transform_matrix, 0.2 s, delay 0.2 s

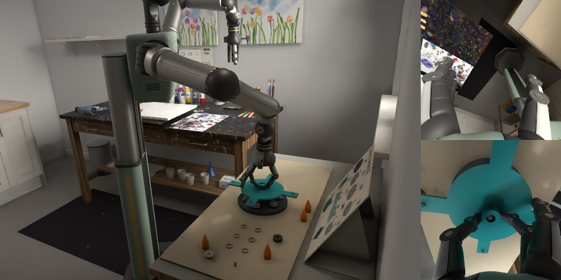R 464 -302 895, -4 1 -100, -97 25 5, 29, tips 0 -24 145, 23 78 145, 0 22 146, -23 87 141. L 426 387 1311, 0 0 -100, 0 -100 0, 126, tips 0 76 145, 23 -74 147, 0 -74 147, -23 -74 147. Base. Camera 267 -1434 1491, 0 94 -33, 100 -2 -5
right matrix: -0.250 -0.967 -0.045 0.464 -0.968 0.250 0.010 -0.302 0.002 0.046 -0.999 0.895; gripper: 0.029; thumb: 0.000 -0.024 0.145; index: 0.023 0.078 0.145; middle: 0.000 0.022 0.146; ring: -0.023 0.087 0.141
left matrix: 1.000 0.000 -0.002 0.426 0.000 -1.000 0.002 0.387 -0.002 -0.002 -1.000 1.311; gripper: 0.126; thumb: 0.000 0.076 0.145; index: 0.023 -0.074 0.147; middle: 0.000 -0.074 0.147; ring: -0.023 -0.074 0.147
base: 0.000 0.000 0.000

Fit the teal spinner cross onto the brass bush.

right matrix: -0.250 -0.967 -0.045 0.464 -0.968 0.250 0.009 -0.302 0.003 0.046 -0.999 0.875; gripper: 0.014; thumb: 0.000 -0.018 0.143; middle: 0.000 0.012 0.143; ring: -0.023 0.088 0.140
left matrix: 1.000 0.000 -0.003 0.426 0.000 -1.000 0.003 0.387 -0.003 -0.003 -1.000 1.311
